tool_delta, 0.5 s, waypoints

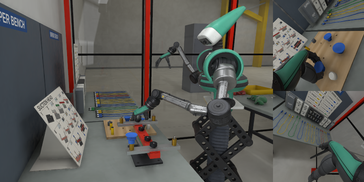R 240 159 1815, 0 100 0, -98 0 18, 96, tips 15 -12 123, 21 106 124, 4 106 125, -13 107 122, -28 104 102. L 24 435 1114, 0 100 0, 96 0 -30, 27, tips 15 -26 124, 24 -68 125, 6 -68 125, -9 -41 57, -21 -41 52. Base. Camera 463, 0 20 98, 100 -1 0

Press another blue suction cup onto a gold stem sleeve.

R500500500t500500500 L490508435501499500485t502482495i499510497m500508497r499499499l500500500 B500500500
